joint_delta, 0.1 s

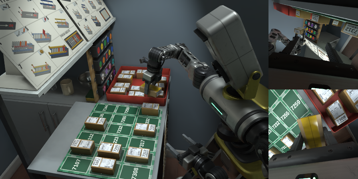R joints 91 95 -65 139 -81 108 93, 267 -365 152, 11 -14 -98, -77 -64 0, 57. L joints 4 46 -58 142 23 -12 3, 247 -40 81, 33 -94 0, 94 33 0, 80. Torso joints 366. Base. Camera 546 568 783, -17 -82 -54, -97 23 -5

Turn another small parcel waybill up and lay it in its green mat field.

R497352517481515539671494 L506382525498469383508500 B500500500
